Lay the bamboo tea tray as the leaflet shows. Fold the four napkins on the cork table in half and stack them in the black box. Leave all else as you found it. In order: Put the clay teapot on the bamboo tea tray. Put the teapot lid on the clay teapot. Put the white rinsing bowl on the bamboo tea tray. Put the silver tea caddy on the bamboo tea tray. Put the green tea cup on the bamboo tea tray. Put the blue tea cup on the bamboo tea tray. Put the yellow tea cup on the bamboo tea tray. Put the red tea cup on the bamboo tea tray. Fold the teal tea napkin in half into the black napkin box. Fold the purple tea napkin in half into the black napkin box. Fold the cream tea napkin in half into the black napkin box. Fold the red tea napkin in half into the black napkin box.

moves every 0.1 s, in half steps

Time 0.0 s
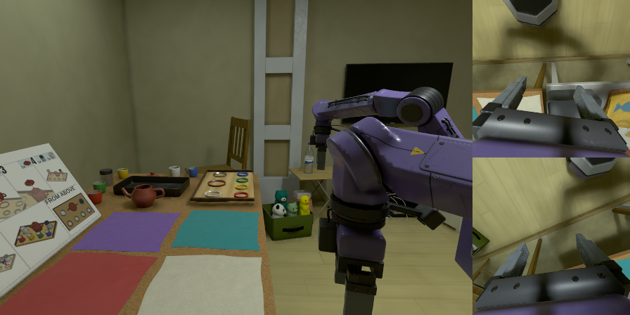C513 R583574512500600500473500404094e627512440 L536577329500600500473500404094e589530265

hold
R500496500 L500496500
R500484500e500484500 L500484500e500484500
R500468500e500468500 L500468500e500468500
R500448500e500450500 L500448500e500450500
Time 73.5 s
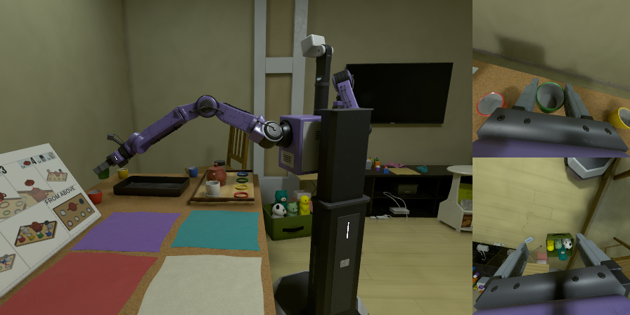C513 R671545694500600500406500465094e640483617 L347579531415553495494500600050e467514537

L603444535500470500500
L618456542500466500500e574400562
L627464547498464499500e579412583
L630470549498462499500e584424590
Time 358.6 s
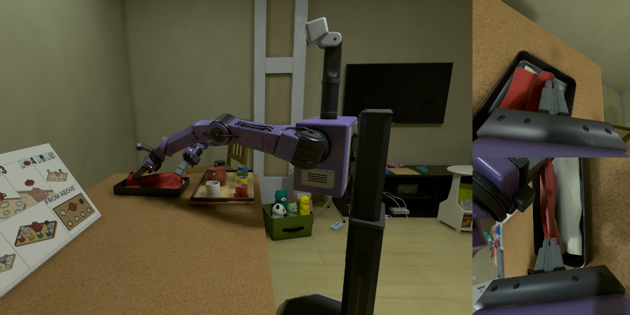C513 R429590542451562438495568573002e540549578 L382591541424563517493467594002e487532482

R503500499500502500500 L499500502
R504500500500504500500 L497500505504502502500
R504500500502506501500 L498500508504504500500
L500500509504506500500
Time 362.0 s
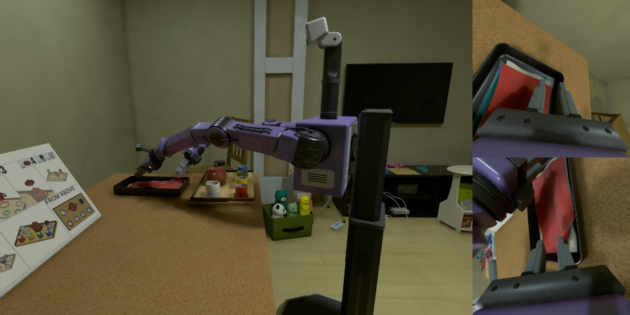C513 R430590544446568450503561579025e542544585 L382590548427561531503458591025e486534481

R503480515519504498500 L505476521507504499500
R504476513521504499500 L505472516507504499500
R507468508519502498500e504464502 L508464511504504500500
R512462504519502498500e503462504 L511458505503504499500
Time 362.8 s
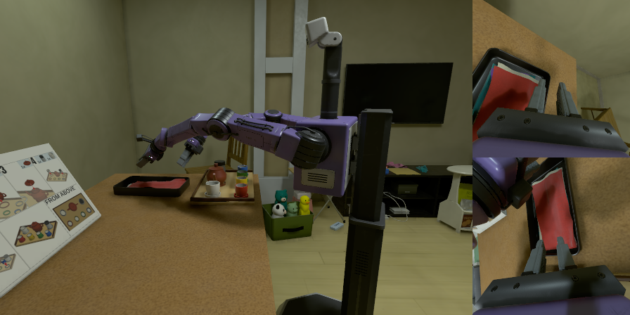C513 R433580546447577465507545589025e543532586 L385578551429560536507455589025e486527478

R507482499505500498500 L506482501500502500500
hold
hold
hold
hold
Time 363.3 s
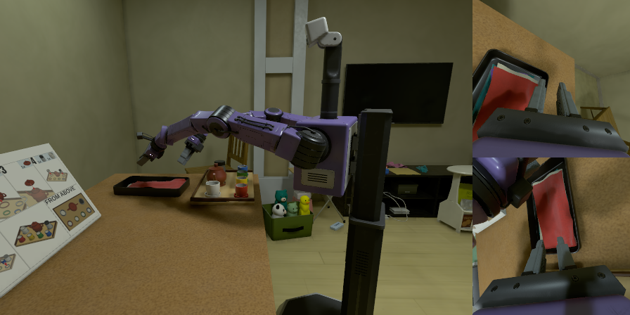C513 R433578546447578466507544590025e544530586 L385577551429560537507455589025e486525478

R503490504503500499503 L504490493498500499503
R505480507503502499514 L508480488496500498514
R511460514506504496500 L516460477493500496500
R517444520509506496515 L524442467488498496515
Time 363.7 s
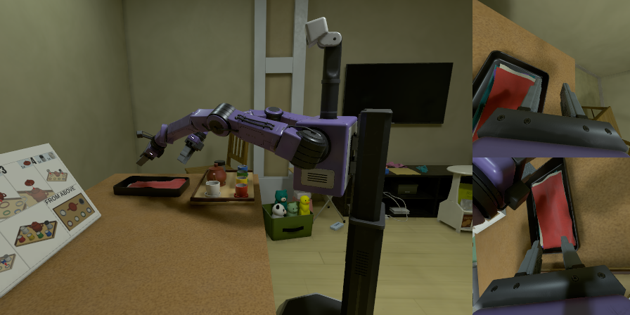C513 R434576547447578467508543590039e544529586 L386575550430561536507456589039e487522476

R521422529512506495500 L533424454485498494500
R528412537514508494511 L542412440483498494511
R531408550515510492500 L549410426481498493500
R535412558516512490508 L555414414480498490508e529412421
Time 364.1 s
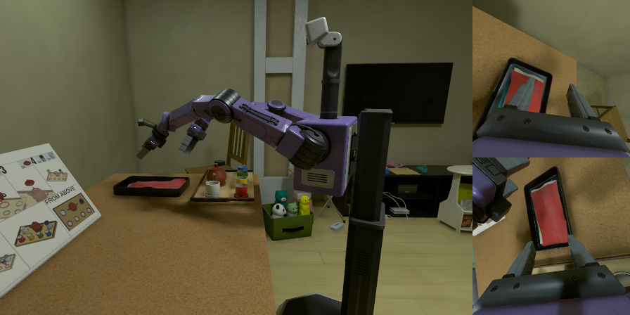C513 R437564552448582475513536592065e547520587 L391563542431566530505463593065e490509470

R535422567516514490500 L560426400480500490500
R535432572516514490508 L562436392481500488507
R535442576516516490500 L562444388481500488500
R536446579516516490507 L563448386481500488507
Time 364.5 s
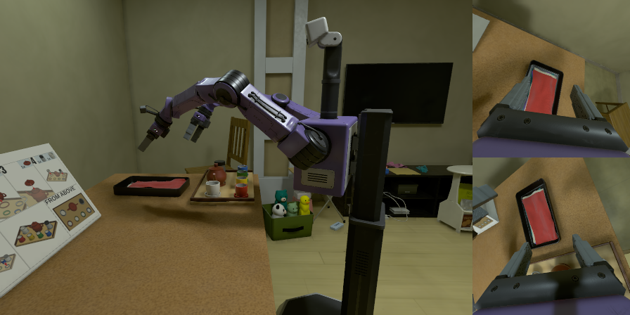C513 R443553563451586486521528594081e551512588 L400552526434572523503472596080e495497456

R536446579516516490500 L563450386481500488500
R536446579514516489504 L562452388481500488505
R532452570514514491500e517480506 L556456399483500489500
R528460559511512492500 L549464413485500490500
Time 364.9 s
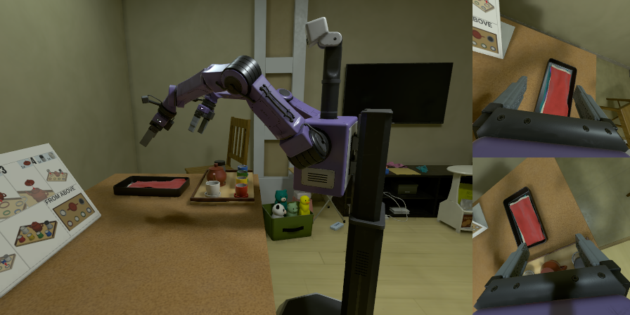C513 R448545574455589496530519593092e555508589 L410544509438577516502481598092e502490442

R521470547510508494500 L536472433488500492500
R514478534506506496500 L526482453
R508488520504504497500 L515490472
R503494511
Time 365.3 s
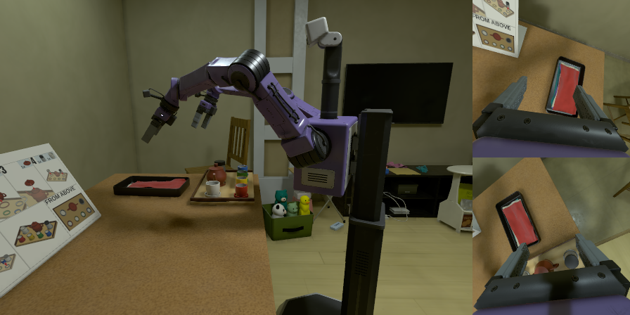C513 R451541580457590502534514593092e556506590 L414541501441580513501485599092e506488435

hold
hold
hold
hold
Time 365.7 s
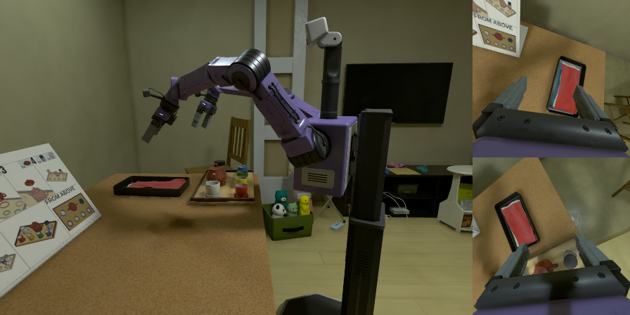C513 R451540581457590502535514593092e556506590 L415540500441580512501486599092e506487434

hold
hold
hold
hold
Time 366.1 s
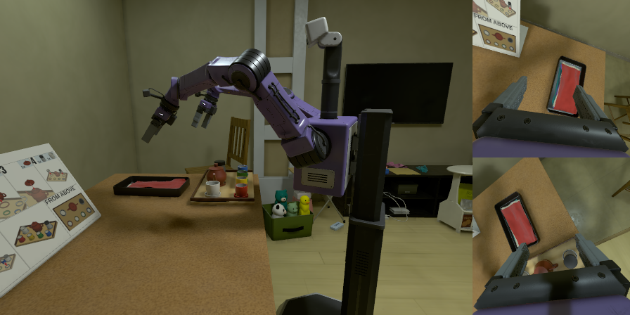C513 R451540581457590502535514593092e556506590 L415540500441580512501486599092e506487434

done
